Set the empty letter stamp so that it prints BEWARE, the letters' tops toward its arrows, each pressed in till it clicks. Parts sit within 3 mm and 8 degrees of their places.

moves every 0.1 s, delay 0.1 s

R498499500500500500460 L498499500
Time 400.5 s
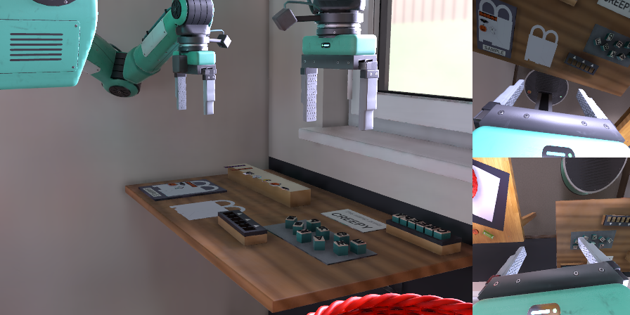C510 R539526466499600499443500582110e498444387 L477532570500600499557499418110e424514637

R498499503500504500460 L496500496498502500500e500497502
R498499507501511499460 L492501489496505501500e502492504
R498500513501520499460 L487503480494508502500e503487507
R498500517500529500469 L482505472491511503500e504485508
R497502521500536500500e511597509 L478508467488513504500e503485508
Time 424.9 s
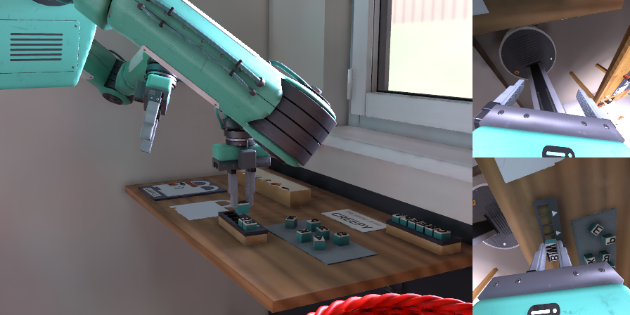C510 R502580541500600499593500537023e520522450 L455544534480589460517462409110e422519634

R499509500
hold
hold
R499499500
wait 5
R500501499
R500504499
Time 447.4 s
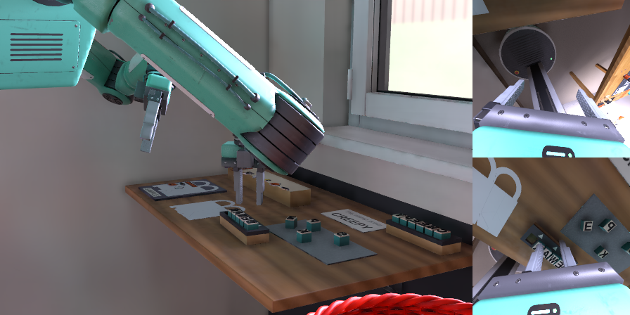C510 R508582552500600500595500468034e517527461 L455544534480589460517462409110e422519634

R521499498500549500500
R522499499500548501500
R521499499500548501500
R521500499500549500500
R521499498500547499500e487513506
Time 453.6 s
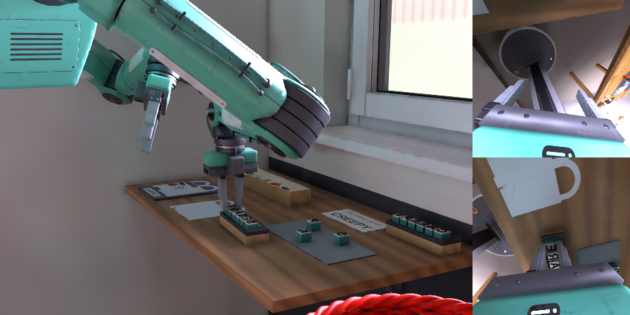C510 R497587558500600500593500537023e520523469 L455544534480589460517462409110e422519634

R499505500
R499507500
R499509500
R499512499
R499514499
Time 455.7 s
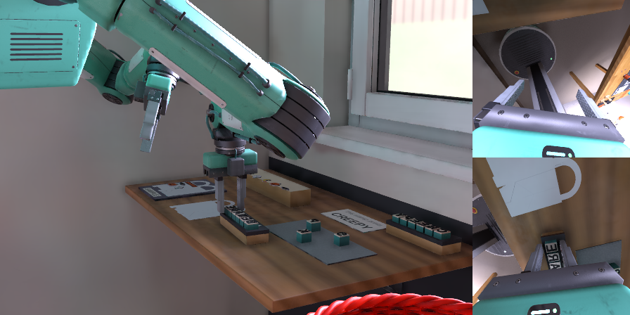C510 R497587558500600500593500537036e520523469 L455544534480589460517462409110e422519634

R499462499
R499455499
R499452499
R499456499
R499463499
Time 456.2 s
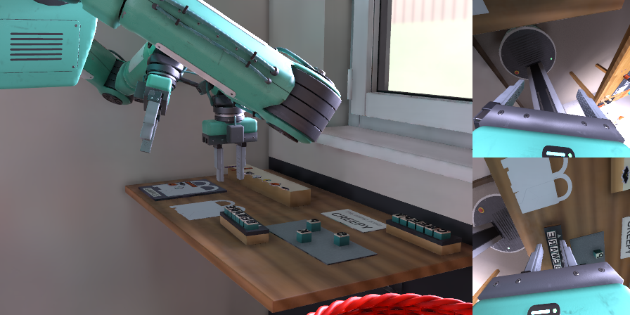C510 R497567558500600500593500537036e525516470 L455544534480589459517462409110e422519634

R499475499
R499486500
R499494500
R499497500
hold
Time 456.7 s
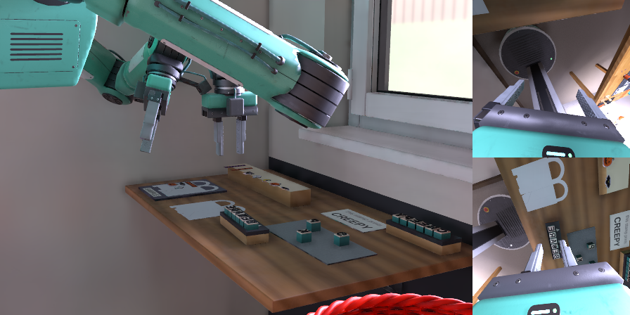C510 R497555558500600500593500537036e528512471 L455544534480589460517462409110e422519634

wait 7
R499500499
hold
hold
hold
hold
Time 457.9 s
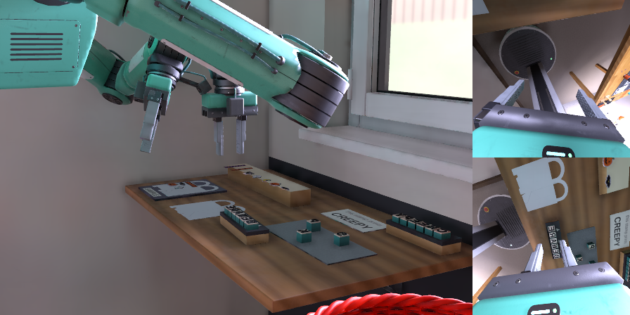C510 R497555557500600500593500537036e528512471 L455544534480589460517462409110e422519634

hold
R499499500
hold
hold
hold
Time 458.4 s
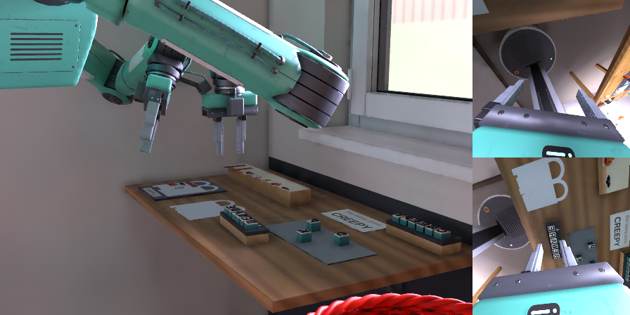C510 R497555557500600500593500537036e528512471 L455544534480589460517462409110e422519634

done
